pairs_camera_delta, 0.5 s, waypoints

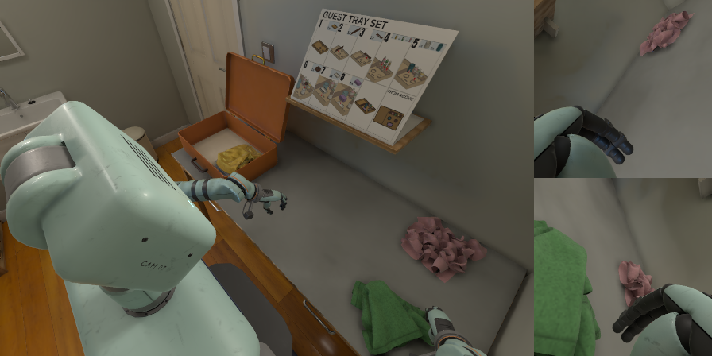R 416 381 620, 29 64 71, 26 -77 59, 30, tips 12 18 104, 17 60 105, 3 60 105. L 34 111 870, 19 64 74, -91 40 -11, 30, tips 13 -18 104, 18 -60 105, 3 -60 105. Base. Camera 836, -7 -69 -72

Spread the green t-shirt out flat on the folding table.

R: position x=+0 y=+0 z=+0 grip=+1 thumb thumb_x=+0 thumb_y=+0 thumb_z=+0 index index_x=+0 index_y=+0 index_z=+0 middle middle_x=+0 middle_y=+0 middle_z=+0 | L: position x=+32 y=+36 z=-37 rotation rx=+0.6 ry=+5.6 rz=+6.9 grip=-1 thumb thumb_x=+0 thumb_y=-1 thumb_z=+0 index index_x=+0 index_y=-1 index_z=+0 middle middle_x=+0 middle_y=+0 middle_z=+0 | base forward=+0 left=+0 turn_left=+0.0
